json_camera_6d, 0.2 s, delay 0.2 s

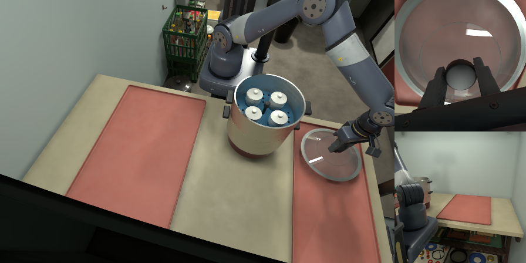R 508 59 744, -2 52 85, -99 13 -10, 39. Base. Camera 738, 1 -52 -86
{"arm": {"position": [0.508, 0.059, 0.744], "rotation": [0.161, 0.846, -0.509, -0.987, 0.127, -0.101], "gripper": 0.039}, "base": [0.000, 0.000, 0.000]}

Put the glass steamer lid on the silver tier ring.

{"arm": {"position": [0.509, 0.008, 0.659], "rotation": [0.161, 0.845, -0.509, -0.987, 0.127, -0.100], "gripper": 0.000}, "base": [0.000, 0.000, 0.000]}
